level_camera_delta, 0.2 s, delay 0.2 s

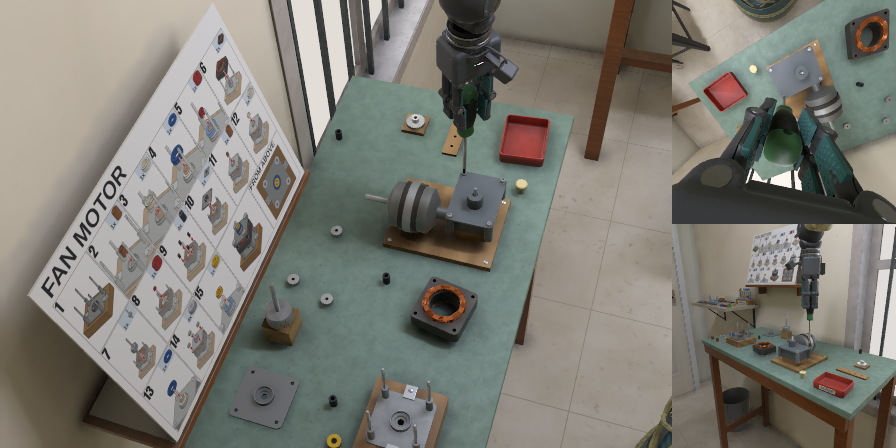R 106 1036 969, 1 100 1, -89 1 -45, 31. Camera 1278, -8 80 59, 100 9 0

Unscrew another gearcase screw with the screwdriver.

R502502503499406500489
